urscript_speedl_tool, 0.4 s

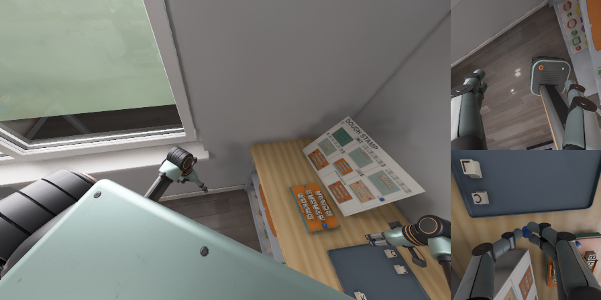R 607 709 61, -1 100 0, -99 -1 -10, 8, tips 0 -14 144, 12 10 146, -12 12 146. L -162 689 291, 0 100 0, 92 0 -39, 126, tips 0 75 145, 12 -74 147, -12 -74 147. Base. Camera 805, 0 81 59, 100 0 0

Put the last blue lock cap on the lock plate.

speedl(in_tool([-0.003, 0.000, 0.000, 0.00, 0.00, 0.00]), a=5) # right
rq_move(255) # right
set_thumb([0.000, 0.000, 0.000]) # right
set_index([0.000, 0.000, 0.000]) # right
set_middle([0.000, 0.000, 0.000]) # right
speedl(in_tool([0.002, -0.002, 0.001, 0.00, 0.00, 0.00]), a=5) # left
rq_move(0) # left
set_thumb([0.000, 0.000, 0.000]) # left
set_index([0.000, 0.000, 0.000]) # left
set_middle([0.000, 0.000, 0.000]) # left
set_base([0.016, 0.003, 0.107])
